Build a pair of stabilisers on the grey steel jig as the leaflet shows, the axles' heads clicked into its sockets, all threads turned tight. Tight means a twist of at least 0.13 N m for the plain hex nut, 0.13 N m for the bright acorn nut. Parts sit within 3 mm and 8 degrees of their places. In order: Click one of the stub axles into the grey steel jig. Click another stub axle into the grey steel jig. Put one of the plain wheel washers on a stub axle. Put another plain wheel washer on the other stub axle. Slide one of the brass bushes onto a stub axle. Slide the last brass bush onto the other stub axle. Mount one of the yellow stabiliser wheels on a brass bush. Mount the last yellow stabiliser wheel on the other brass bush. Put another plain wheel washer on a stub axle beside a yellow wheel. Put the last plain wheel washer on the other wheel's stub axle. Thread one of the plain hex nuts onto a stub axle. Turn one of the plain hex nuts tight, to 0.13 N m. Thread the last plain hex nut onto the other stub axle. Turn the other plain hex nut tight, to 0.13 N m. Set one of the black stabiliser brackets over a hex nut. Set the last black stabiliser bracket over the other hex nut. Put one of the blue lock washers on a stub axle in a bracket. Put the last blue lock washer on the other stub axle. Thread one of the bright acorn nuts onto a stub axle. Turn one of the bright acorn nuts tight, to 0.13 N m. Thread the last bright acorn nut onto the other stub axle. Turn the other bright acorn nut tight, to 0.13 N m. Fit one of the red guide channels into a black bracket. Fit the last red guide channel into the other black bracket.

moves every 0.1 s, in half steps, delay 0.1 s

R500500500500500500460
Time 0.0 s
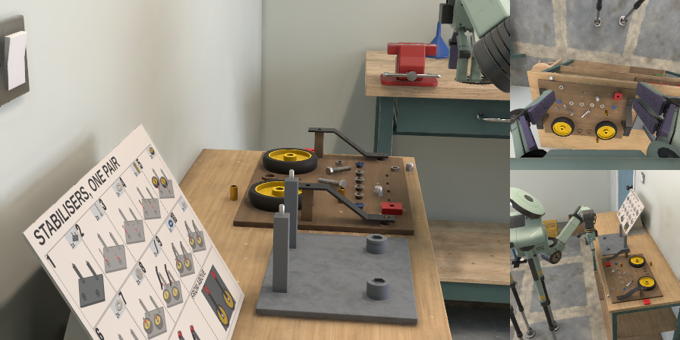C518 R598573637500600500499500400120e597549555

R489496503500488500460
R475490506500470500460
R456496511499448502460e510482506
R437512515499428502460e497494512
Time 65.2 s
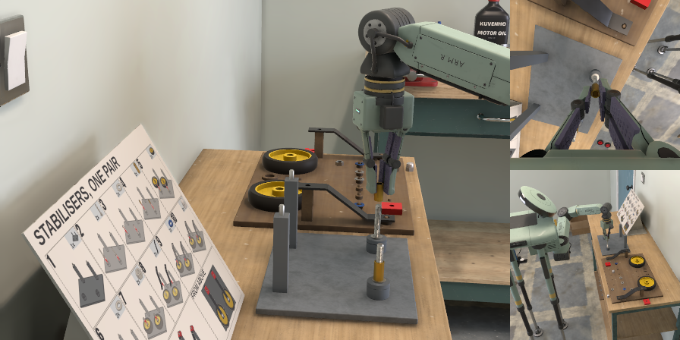C518 R550604564500600500597500523012e622566513

R501514498
hold
hold
hold
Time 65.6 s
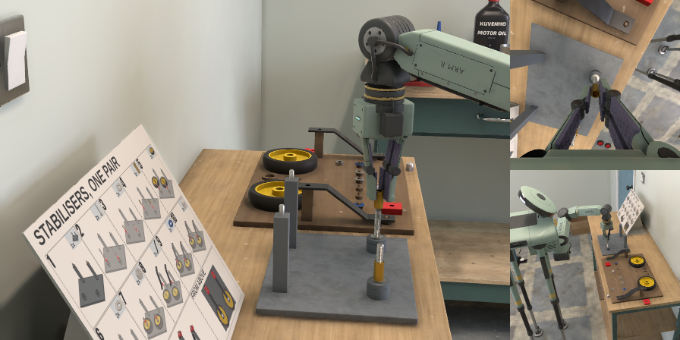C518 R550606563500600500597500523012e622567513

R500512500
R500524500
R498534499
R500540500
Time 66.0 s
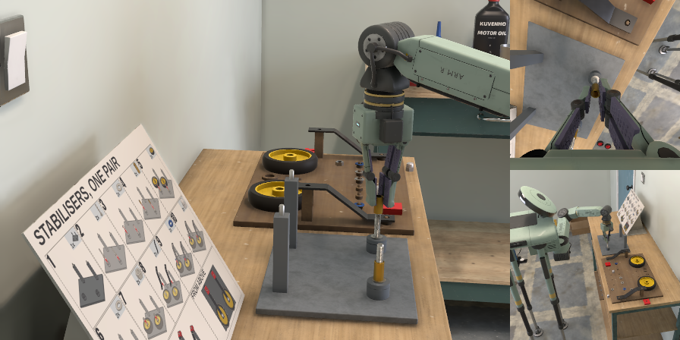C518 R550610563500600500597500523012e622568512

R500544500
R500540500
R500526500
R500514500
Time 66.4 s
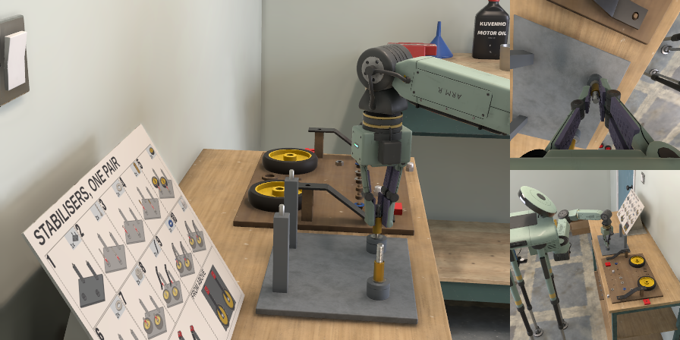C518 R550618563500600500597500523012e622572511

hold
hold
hold
R500500500501500498512
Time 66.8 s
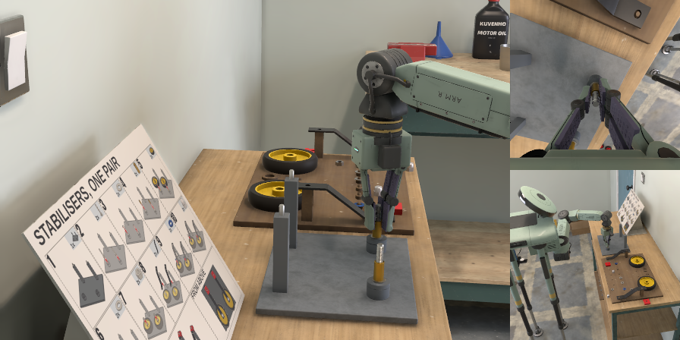C518 R550619563500600500597500523012e622573511

hold
hold
hold
hold
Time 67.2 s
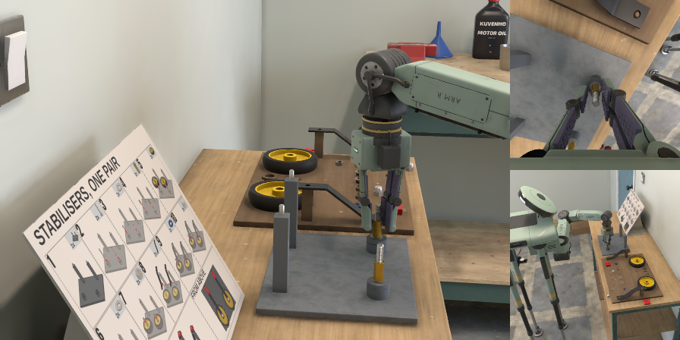C518 R550619563501600500597499523025e622573511

hold
R500490500
R500470500
R500450500
R500438500
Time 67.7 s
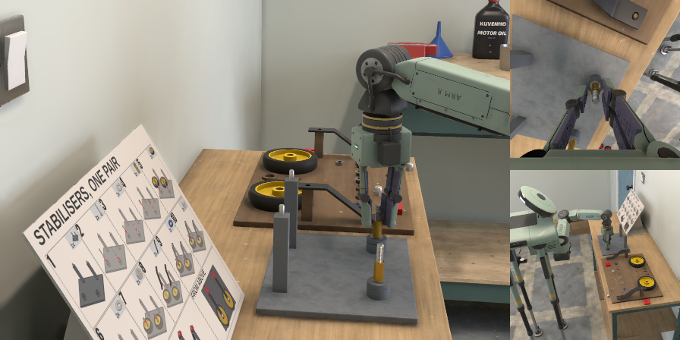C518 R550617563500600500597499523025e622572511

R488444520500500500517
R467456555
R446476584
R436494601
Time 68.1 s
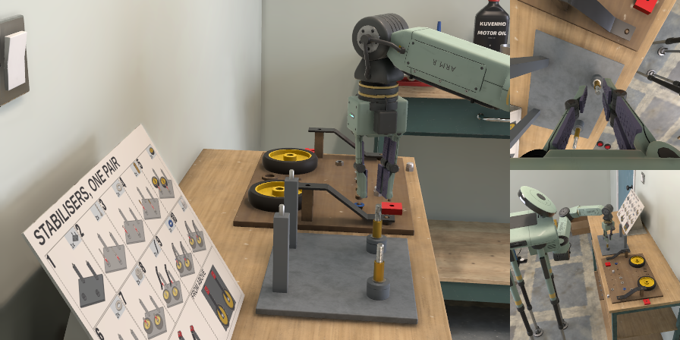C518 R547605568500600500597500523028e617566515

R433508607
R433514609
R433520609
R433526609
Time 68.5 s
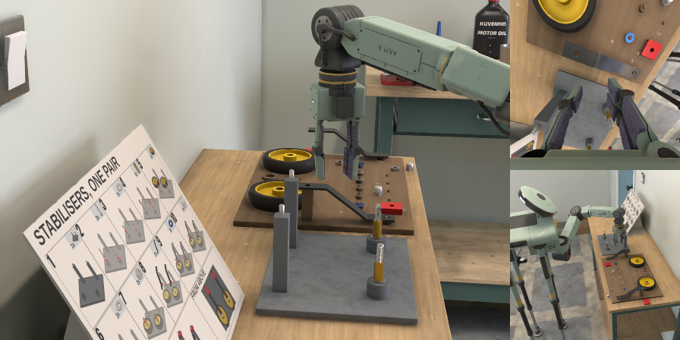C518 R533605590501600500597499523042e596561528

R434532605
R434538605
R442544591
R455552573
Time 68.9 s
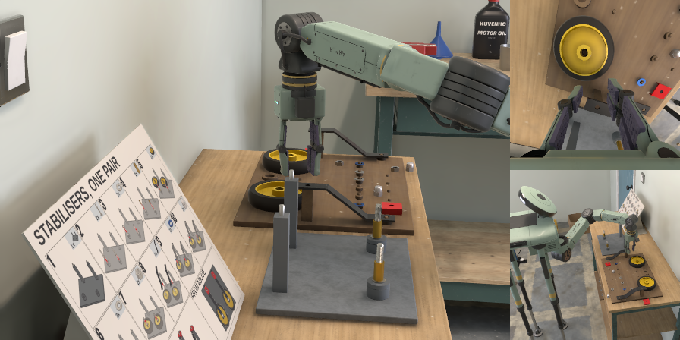C518 R518612612501600500597499523042e577563546

R472546546501500503500
R487528518
R496514502
hold
